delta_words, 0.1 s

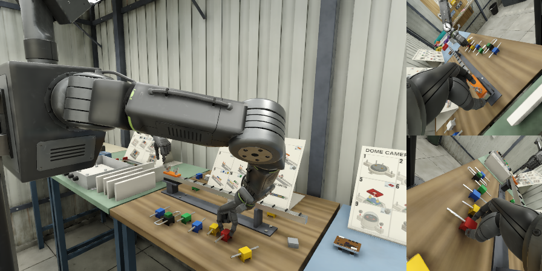R 74 427 687, -1 100 -1, -75 0 67, 9, tips 13 25 104, 14 56 105, 6 37 53, -8 35 48, -18 34 44. L -201 295 1073, 0 100 0, -63 0 78, 24, tips 13 -14 104, 12 -65 106, 6 -36 62, -8 -34 55, -18 -33 50. Base. Camera 454, 0 17 99, 100 1 0

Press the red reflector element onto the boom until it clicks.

R left 7 up 26 away 13 close 9t502516494i502483495m500500500r499501499l500500500 L right 7 down 8 near 30 ccw 1 open 1t500501500i500499500m500500500r500500499l500500500 B500500500
